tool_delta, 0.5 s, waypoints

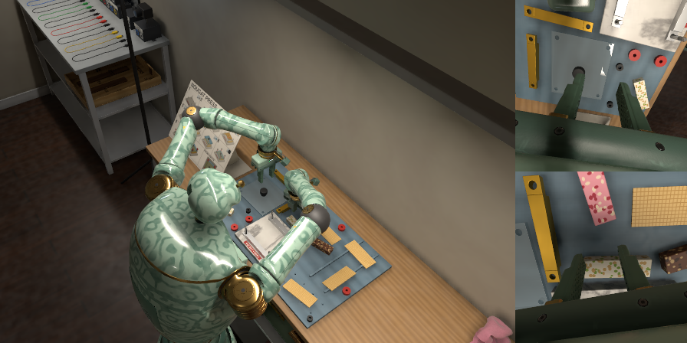R 199 1425 1179, 14 99 9, 72 -4 -69, 42. L 62 1283 1235, 0 100 -1, -80 0 -59, 42. Base. Camera 2354, 2 71 70, 100 -2 0

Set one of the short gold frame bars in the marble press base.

R536427506500510520500 L399394534501499501500 B500500500
